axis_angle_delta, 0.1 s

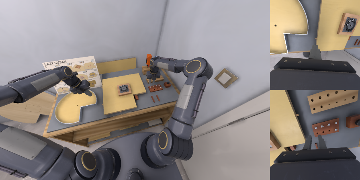R 565 -306 121, 0 0 -100, -15 -99 0, 23. L 495 209 201, 0 -26 -96, 2 -96 26, 0. Base. Head -14 52. Camera 47 -18 740, 60 -15 -79, -24 -97 0

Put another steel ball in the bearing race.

right position: -1.1 -6.1 -1.3; rotation: 0.00 0.01 1.00 9.0
left position: 0.0 0.0 0.0; gripper: 0.0
base: 0.0 0.0 0.0
